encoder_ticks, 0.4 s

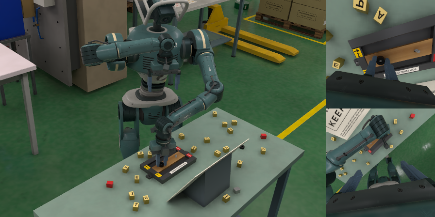R joints 112 26 -83 110 -66 98 -93, 349 -51 369, 0 0 -100, 0 -100 0, 110. L joints 73 -3 -98 65 78 -76 -109, 460 -72 40, -1 0 -100, -2 100 0, 23. Torso joints 493. Base. Camera 1758 -499 1163, -81 26 -52, 27 96 6
3323,2341,1099,3300,1302,3160,992,110,2874,2018,932,2783,2931,1181,810,23,493,0,0,2048

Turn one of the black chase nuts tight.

3323,2342,1099,3300,1302,3160,991,110,2883,2015,916,2779,2951,1193,226,33,493,0,0,2048
